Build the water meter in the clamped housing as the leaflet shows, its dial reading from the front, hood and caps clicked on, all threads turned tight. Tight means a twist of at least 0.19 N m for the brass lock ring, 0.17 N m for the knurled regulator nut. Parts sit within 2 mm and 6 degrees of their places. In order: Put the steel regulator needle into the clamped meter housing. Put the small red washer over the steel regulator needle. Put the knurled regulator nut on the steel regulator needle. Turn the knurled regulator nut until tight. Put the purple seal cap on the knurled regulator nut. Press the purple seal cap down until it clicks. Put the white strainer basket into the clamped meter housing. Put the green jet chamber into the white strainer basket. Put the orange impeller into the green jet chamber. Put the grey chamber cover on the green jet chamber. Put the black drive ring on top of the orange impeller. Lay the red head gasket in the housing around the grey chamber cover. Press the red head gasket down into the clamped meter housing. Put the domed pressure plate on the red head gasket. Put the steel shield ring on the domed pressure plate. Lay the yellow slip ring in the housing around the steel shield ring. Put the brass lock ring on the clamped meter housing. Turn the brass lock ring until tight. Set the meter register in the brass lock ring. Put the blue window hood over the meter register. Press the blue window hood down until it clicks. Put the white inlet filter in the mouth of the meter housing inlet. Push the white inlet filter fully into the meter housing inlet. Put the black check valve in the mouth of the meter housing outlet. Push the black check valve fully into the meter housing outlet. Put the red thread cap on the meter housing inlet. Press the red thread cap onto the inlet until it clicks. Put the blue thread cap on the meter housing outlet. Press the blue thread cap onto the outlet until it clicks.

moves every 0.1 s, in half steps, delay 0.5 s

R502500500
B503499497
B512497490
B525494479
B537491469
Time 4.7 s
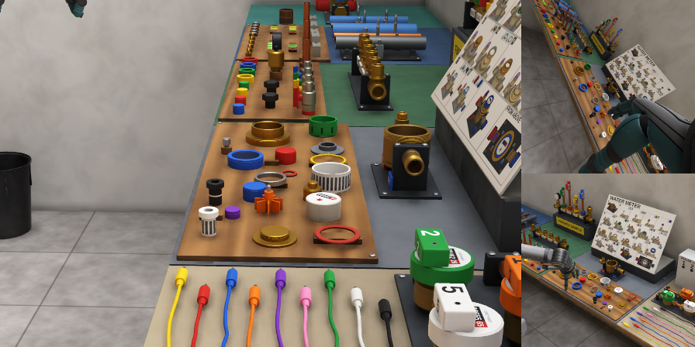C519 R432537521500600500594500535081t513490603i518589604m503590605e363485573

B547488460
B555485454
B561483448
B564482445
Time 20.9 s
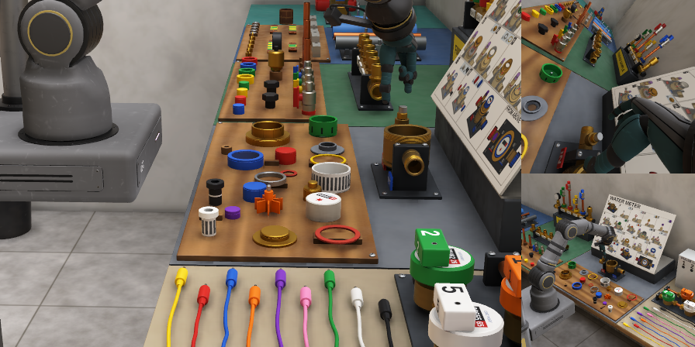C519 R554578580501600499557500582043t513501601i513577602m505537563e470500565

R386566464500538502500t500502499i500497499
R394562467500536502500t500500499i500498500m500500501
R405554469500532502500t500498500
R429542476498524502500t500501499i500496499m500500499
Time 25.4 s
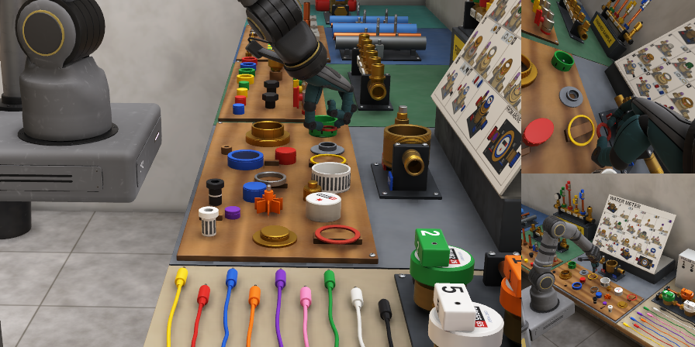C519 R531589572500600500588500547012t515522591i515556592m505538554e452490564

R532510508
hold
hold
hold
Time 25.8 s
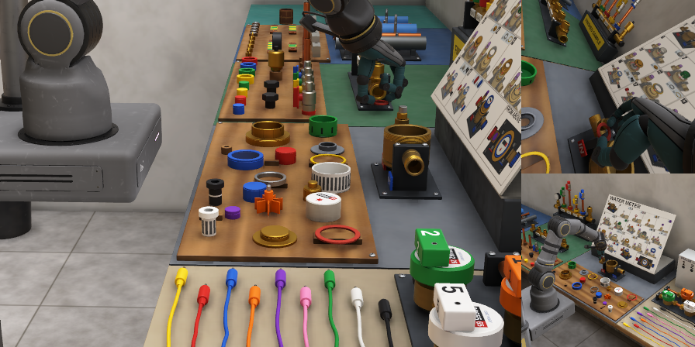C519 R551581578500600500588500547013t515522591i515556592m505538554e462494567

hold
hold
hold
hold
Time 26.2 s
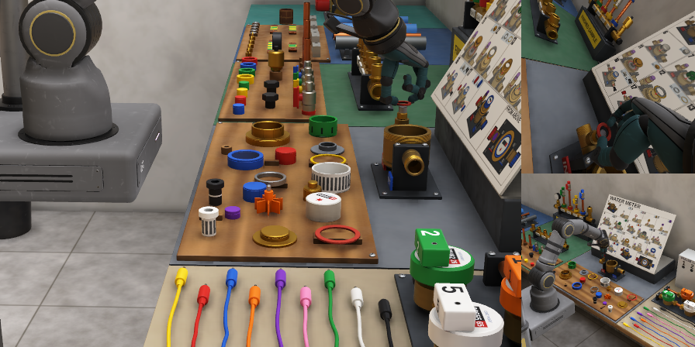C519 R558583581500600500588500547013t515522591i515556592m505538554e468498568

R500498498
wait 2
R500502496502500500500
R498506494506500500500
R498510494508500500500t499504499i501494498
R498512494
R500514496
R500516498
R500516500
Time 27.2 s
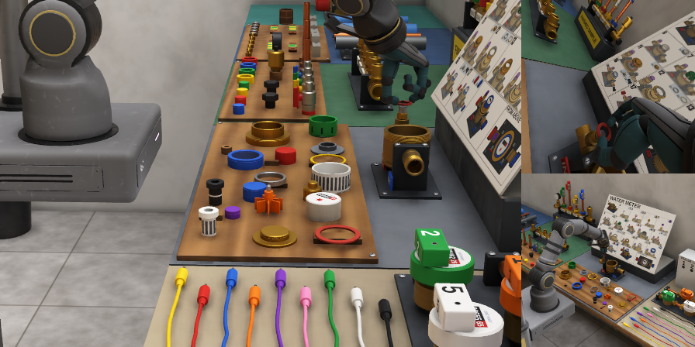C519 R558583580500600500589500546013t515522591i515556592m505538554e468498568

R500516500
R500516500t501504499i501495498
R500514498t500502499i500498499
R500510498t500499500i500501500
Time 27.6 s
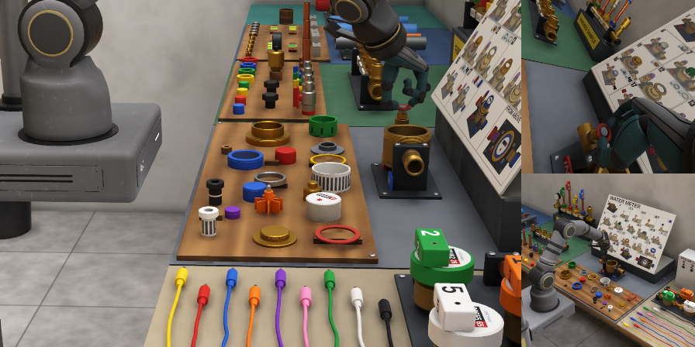C519 R558585580500600504589498546013t514522591i515555592m505538554e469499566

hold
Rt500498500i500502500
Rt499496500i499505500m500499503
Rt500497500m500500505
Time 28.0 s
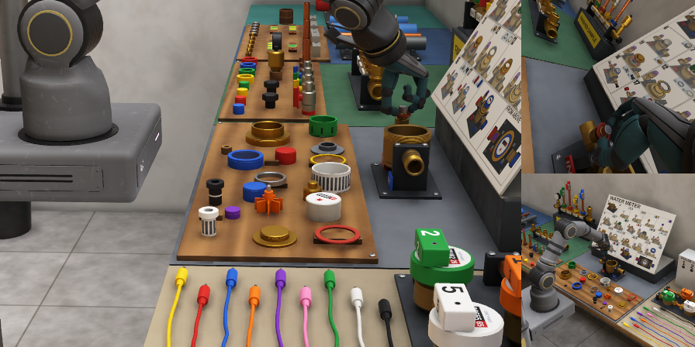C519 R558587580500600504589498546013t514522591i515555592m505538554e470500565

Rm500500505
Rt500500499m500500505
hold
hold
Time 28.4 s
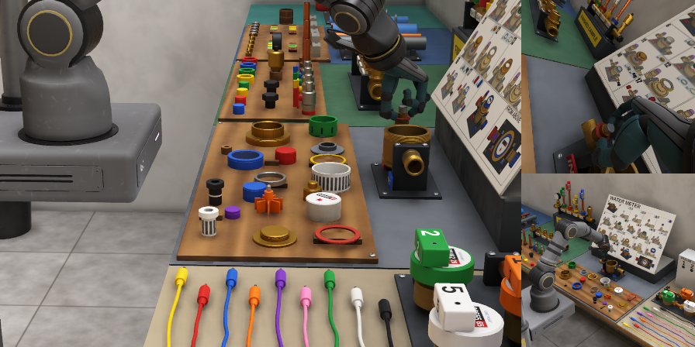C519 R558588580500600504589498546014t514520591i515556592m505538554e471500565

R500492500
R500482500
R500474498m500500501
R500470498
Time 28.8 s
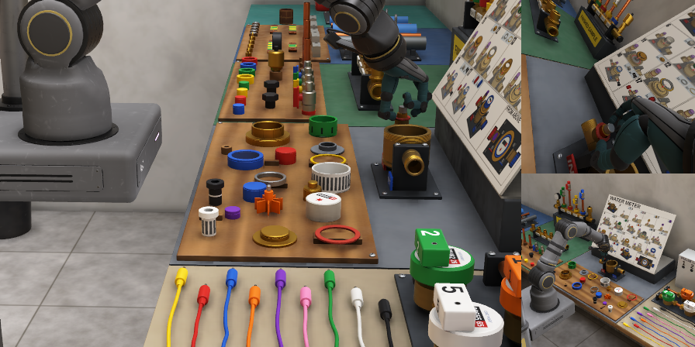C519 R558588580500600504589498546019t514518591i514560592m505537560e471500565

hold
R500486500
hold
hold
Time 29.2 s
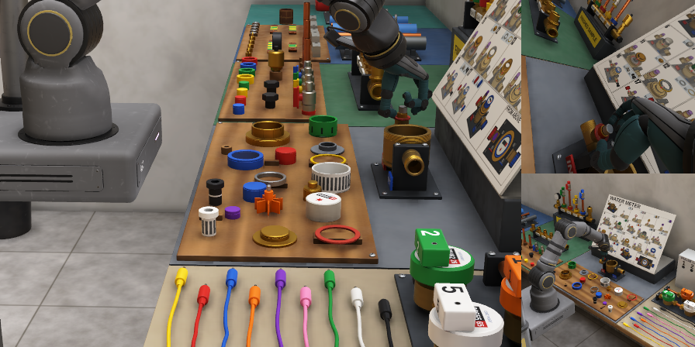C519 R558587580500600504589498546019t513518590i514561592m505537562e470500565

R500498498
hold
hold
Rt501498503i500503504m500500503
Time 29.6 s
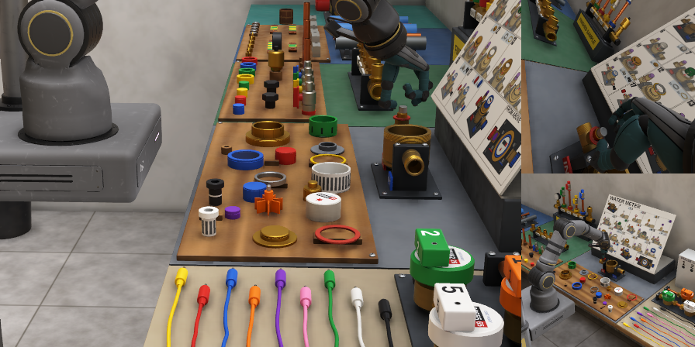C519 R558584580500600504589498546018t513518590i514561592m505537563e469499566

Rt501491511i501512511m499504519
Rt502480513i503522512m499518535
Rt501477509i503521507m501546536
Rt499482503i502514501m501542523
Rt498491500i503505500m501533507
Rt498495499i502503500m500516500
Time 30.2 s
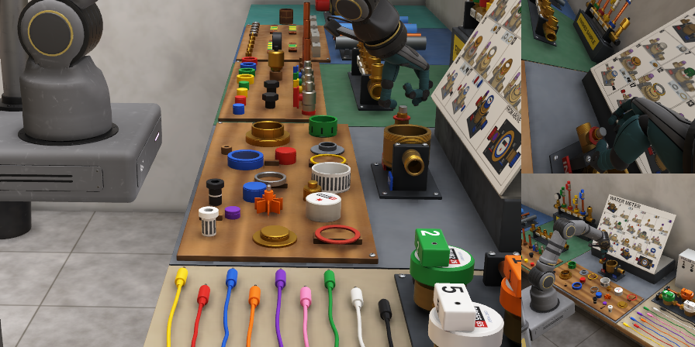C519 R558584580500600504589498546021t514517592i514563595m505537565e469499566

Ri503501500
hold
hold
R489474487498506500500t500508501i500497501m500497500
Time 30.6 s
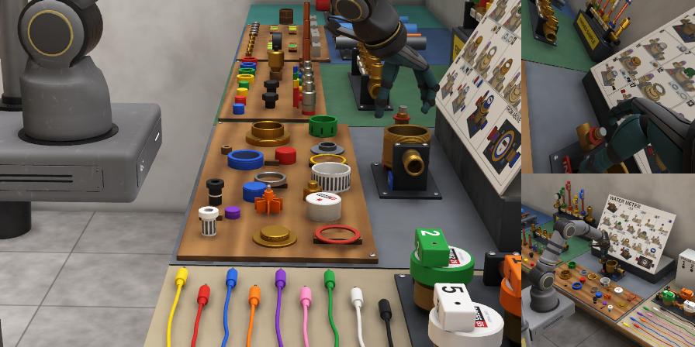C519 R558584580500600504589498546078t514492604i517588604m505578606e469499566

R475454473498510500500t500513501i500491501m500491500
R449456445496518500500t500516501i500488501m500488500
R424478420496524502500t500513500i500489500m500488500
R407506401494526502500t500513500i500490499m500488500
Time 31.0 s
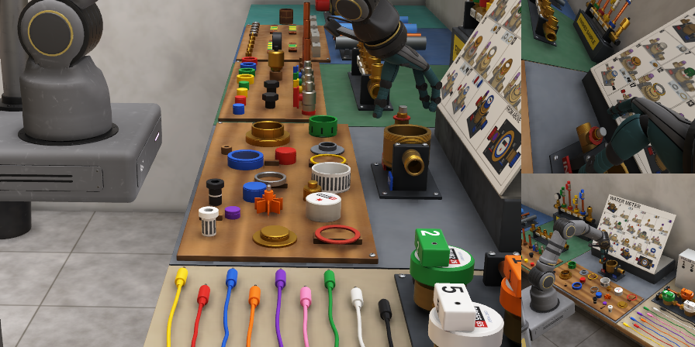C519 R558584580500600504589498546081t513489603i520589604m505589605e469499566

R399526391496526502500t500512500i500489500m500488500
R397538391496524502500t500507500i500488500m500488500
R397544391498524502500t500504500i500495500m500495500
R397546391498526500500i500495500m500496500
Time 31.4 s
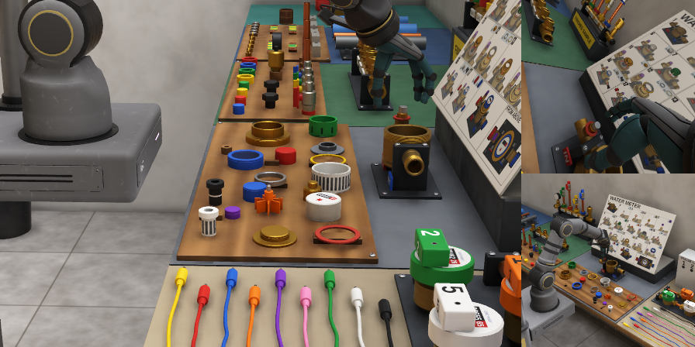C519 R554579575500600503591499541063t513503604i520578606m505579605e464495566

R399550393500526500500t500503500i500499500m500499500
R413552406500522500500t499500500i500498500m500498500
R430552424500516502500t500502500i500498500m500498500
R454538452t500499500i500499500m500499500
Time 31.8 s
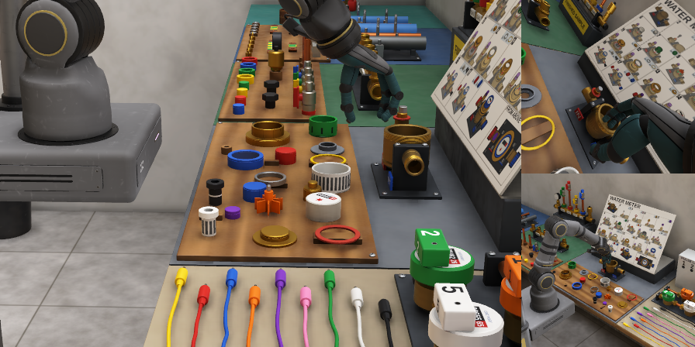C519 R539582559500600500596500529037t513515604i520565605m505564605e454490563

R475524475t500499500
R491510490t500499500
hold
hold
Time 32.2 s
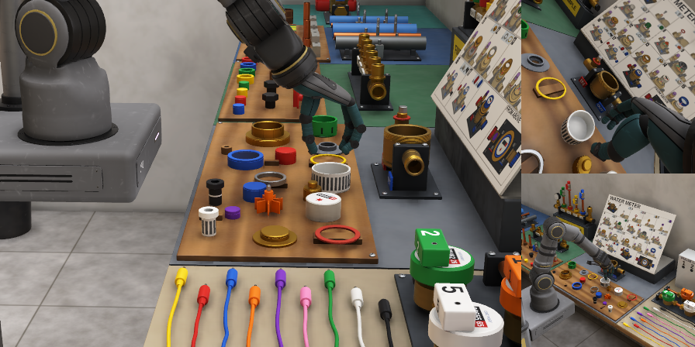C519 R524589543501600501599499516033t513517604i520562605m505562605e448489560

hold
hold
hold
hold
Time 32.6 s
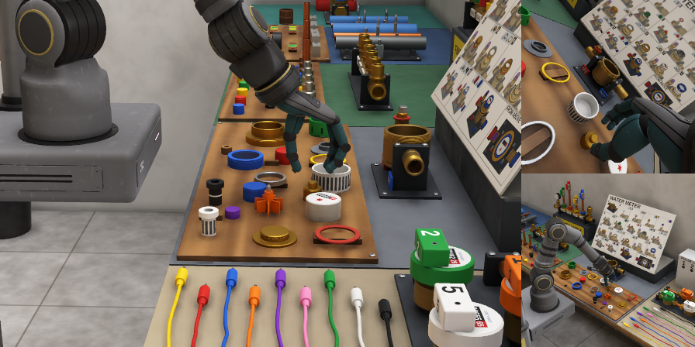C519 R520593539500600500599500513033t513516604i520561605m505561605e448489558

R502500500
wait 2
R502518502e514504501
R502534502
R502548502
R500552500t500503500i500497500m500497500
R500540498t500505500i500495500m500495500
R500526498t500505500i500495500
Rt500505500i500495500m501495500
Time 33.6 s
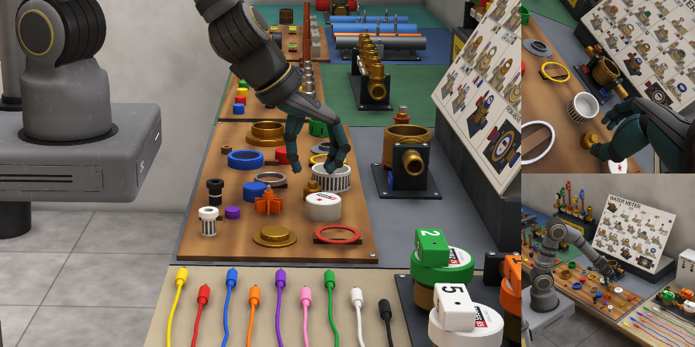C519 R520594539500600500599500513033t513517604i520561605m505561605e449489558

Rt500504500i500495500m501495500
Rt500504500i500495500m500495500
Rt500503499i500498499m500499499
Rt501511497i499496498m499496498
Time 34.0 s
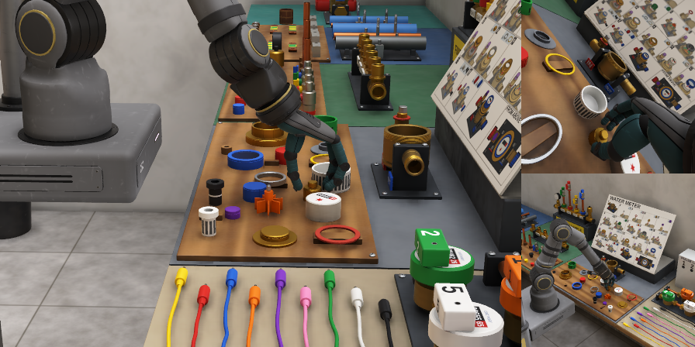C519 R520601539500600500599500514028t513519605i520559605m505559605e454492555

Rt502518495i499493498m499493497
R502496500t502519494i499491498m500492497
R502476502500494500500i499490497m500491496
R506450506500486500500t501518494
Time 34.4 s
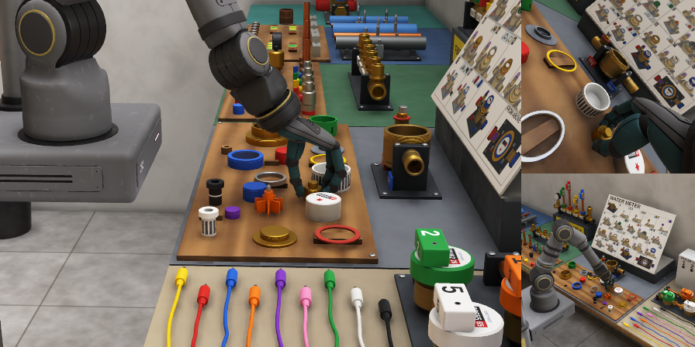C519 R520602539500600500599500513020t513522605i520553606m506554606e455492555

R517422517500474498500
R530406532500464500500
R542412546500458500500
R551426559500454502500
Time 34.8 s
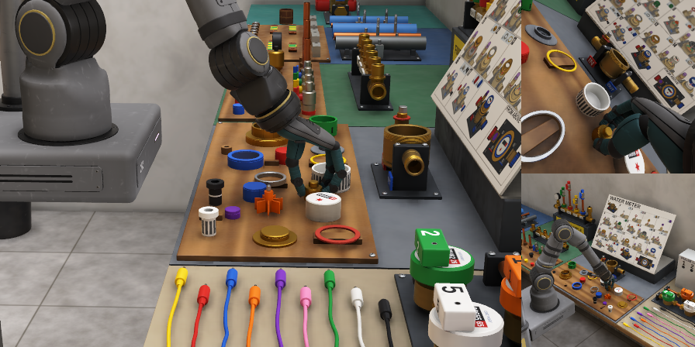C519 R520602539500600500599500513017t513524604i521554606m505554605e455492555

R565446571500452502500
R578458584500452502500
R585466594500452500500
R591468599500452500500
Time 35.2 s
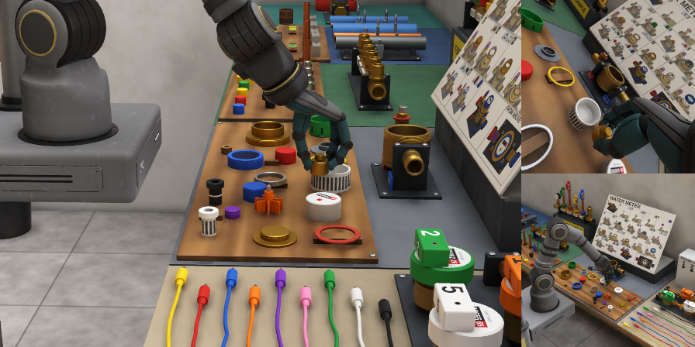C519 R523591542501600500596499527017t512524604i521553605m505554605e451490558

R591470601500452498500
R589472599500452500500
R582476590500452500500
R572482580500452500500t503519494m500491497
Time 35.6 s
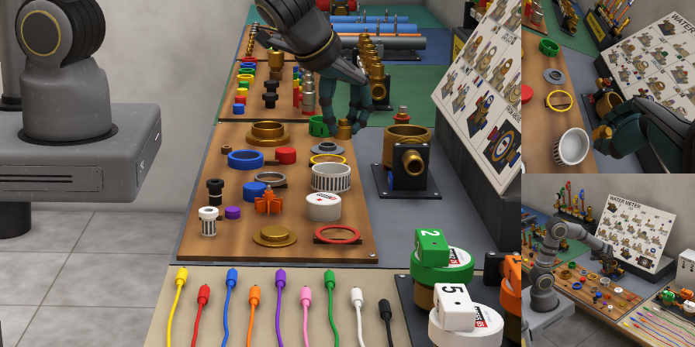C519 R533583553500600500587500550017t512524604i521553605m505554605e452490560

R561494567502460498500
R551504557502472498500
R534506540502484498500
hold
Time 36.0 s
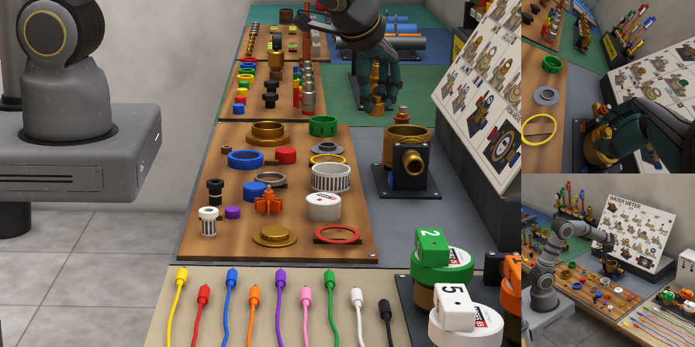C519 R547578568500600500571501570017t512524604i521553605m505554605e461494561

R508500508
hold
hold
hold
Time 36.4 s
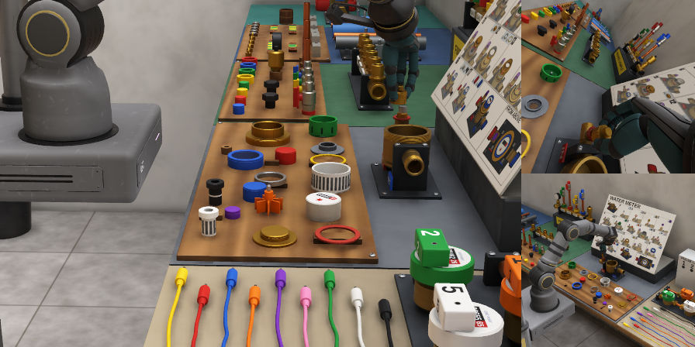C519 R556577579500600500556500583017t513524604i521553605m506554605e471501562

hold
hold
hold
hold
hold
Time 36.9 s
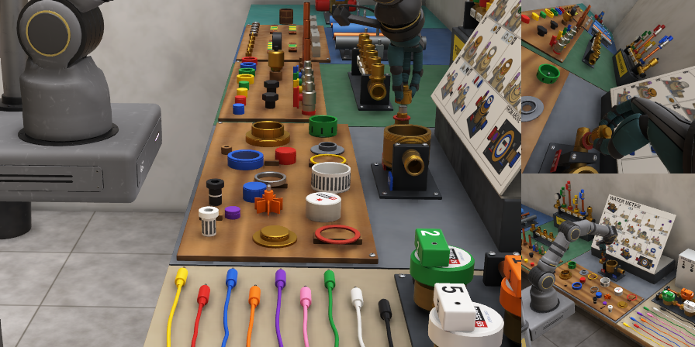C519 R558578581500600500554500584017t513524604i521553605m506554605e473503563

R500502498
R498506498
R498510498
R498514498
R500514498
R500516498
R500514498
R500516498
R500514500
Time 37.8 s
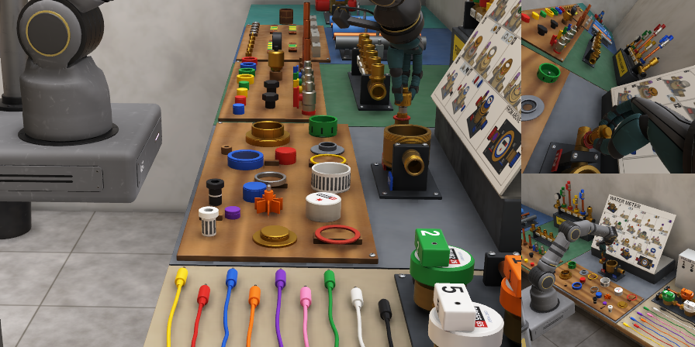C519 R558579580500600500554500584017t513524604i521553605m506554605e473503563

R500510500
hold
Rt503518493i497489496
hold
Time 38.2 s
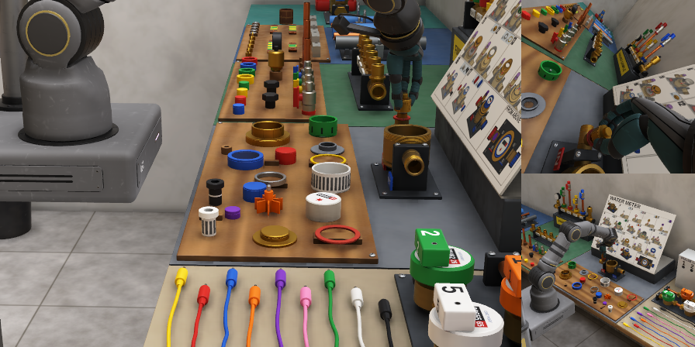C519 R558581580500600500554500584017t513524604i521553605m506554605e474504562

hold
Rt503516495i498491497m499492497
Rt502513497i499492498m499493498
hold
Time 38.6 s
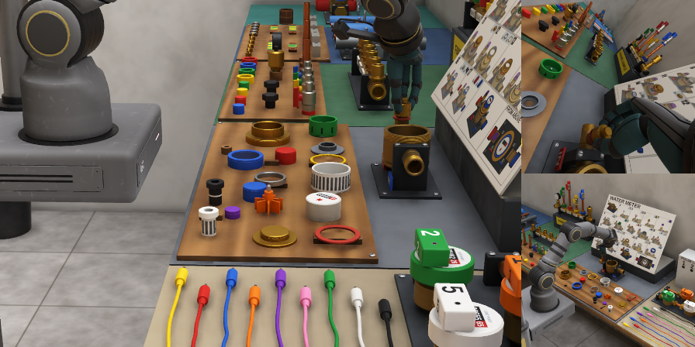C519 R558583580500600500554500584017t513524604i521553605m506554605e475504562

R500500498500506500500t502515496i498491497m500493497
R500498498500528500500t502517495i498490497m500492497
R500498498500556500500t502519494i498489496m500491496
R500496498498588502500
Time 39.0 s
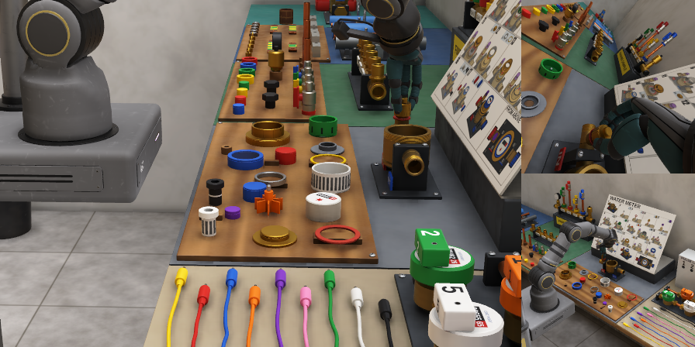C519 R558583581500600500554500584018t514524604i520554605m505554605e475504562

R500494498498614502500t501513496i499492497m500494497
R498494498498626500500
R498494498500628498500t502516495i498491497m500492497
R498494498500624498500t502517495i498489497m499491497
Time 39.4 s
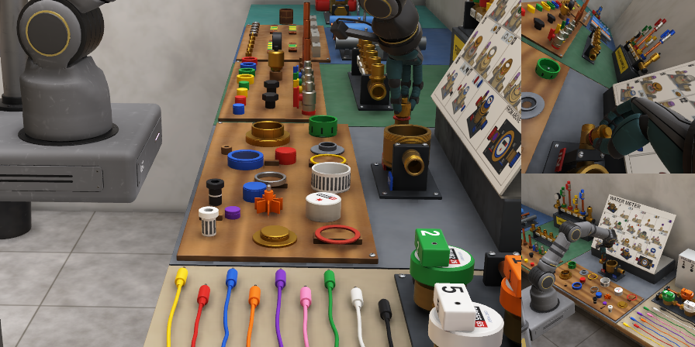C519 R558583581500600500559500581017t514524604i520553605m505554605e474504562

R500492498500620498500t502518494m499490496e472526661
R500492496498622498500t502517494
R502490498496630496500i497488496
R502490498494636496500
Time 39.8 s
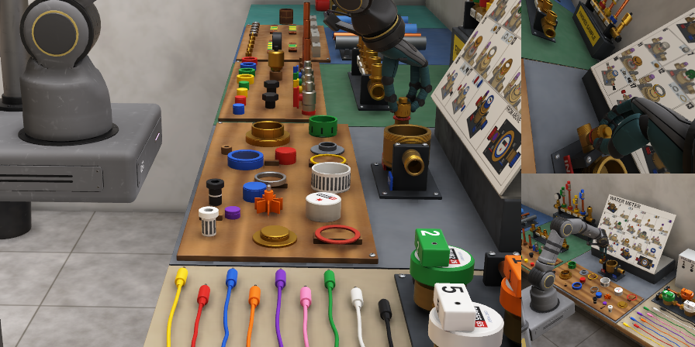C519 R558583581498600499593502536018t513524604i521554605m506555605e467498570

R502492498494640496500
R502494498494642496500
R502496498496644498500
R500498500496636498500t500520494i499490497m500493498
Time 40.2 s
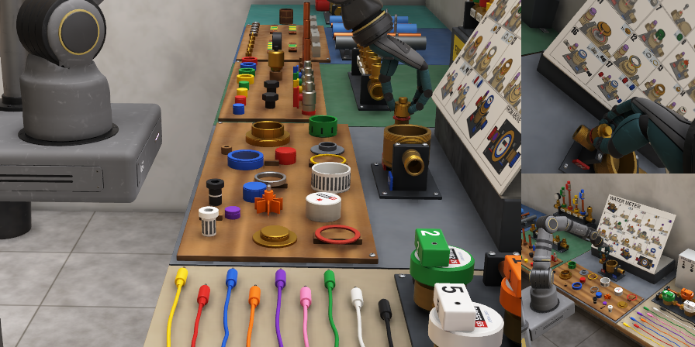C519 R557583580497600502596503473017t514525604i521554606m505554605e463499591

R500502498496620500500
R498502498498594500500t501511497i499495498m500496498
R498502498498560502500t502500500i499500500m500499499
R498502500500520502500t503499500i499501500m500500499
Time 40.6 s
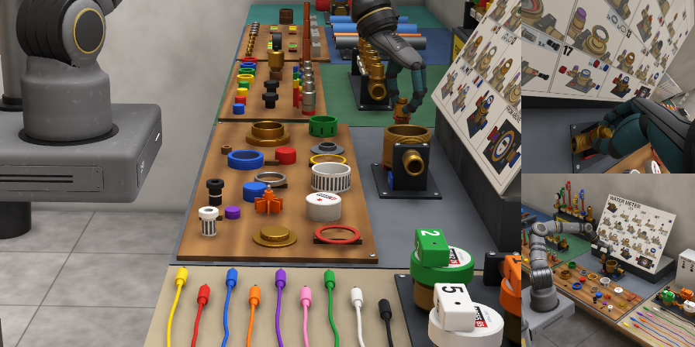C519 R558582580499600501554501416017t514523604i519553605m505553605e465517612

R498498500502474502500t503498500i500502500m500501500
R498496500502432502500t502498500i500502500m500501500
R498494500502392500500t501498500i500503500m500502500e417432554
R498494500500366500500t500497500i500505500m500505500
